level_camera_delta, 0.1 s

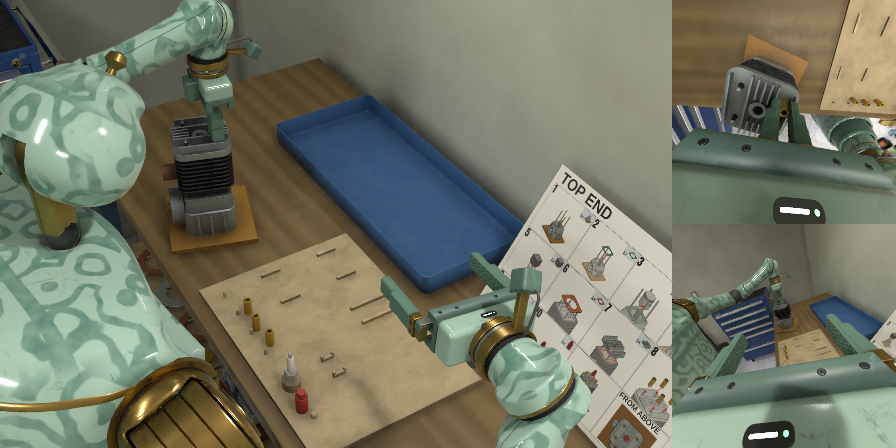R 110 720 770, -44 7 90, 90 9 43, 110. L -215 884 1319, 0 100 0, 37 0 -93, 12. Base. Camera 1109, 0 64 77, 100 1 0

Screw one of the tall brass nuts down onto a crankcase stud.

R500500500 L500500499500519500488 B500500500
